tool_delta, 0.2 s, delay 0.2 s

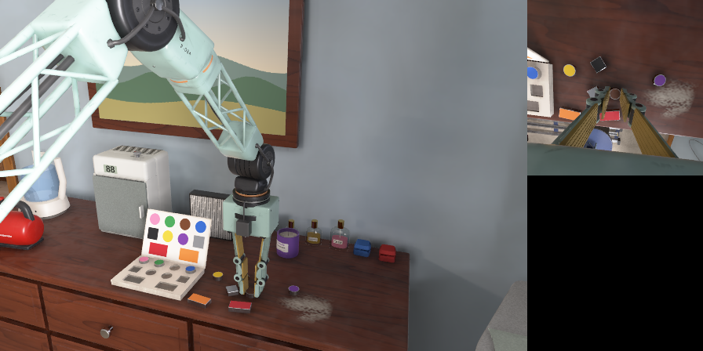R -24 628 931, 0 100 0, 95 0 -32, 26. Camera 660, 0 33 94, 100 -1 0

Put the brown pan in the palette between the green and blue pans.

R500495480500500500493
